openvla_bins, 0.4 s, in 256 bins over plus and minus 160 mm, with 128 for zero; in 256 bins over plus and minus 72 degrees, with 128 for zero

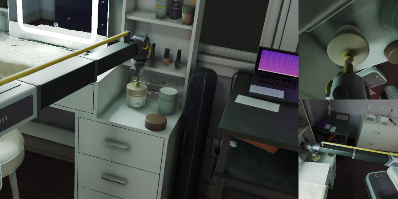R -53 -64 1752, -9 89 44, 83 31 -47, 0. Camera 811, 9 -90 -44

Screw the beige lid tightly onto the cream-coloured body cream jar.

127 141 134 128 128 128 0
